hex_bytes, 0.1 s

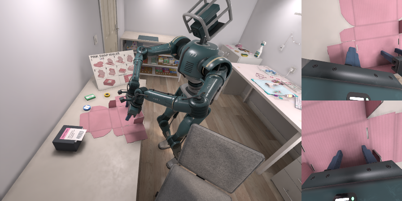R -103 715 809, -19 98 -7, -35 0 94, 60. L -83 631 624, -36 93 -3, 1 4 100, 0. Base. Camera 1551, 6 61 79, 100 -10 0

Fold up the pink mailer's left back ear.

80080080080080080074584173F8BB8618256C0FFF800800800
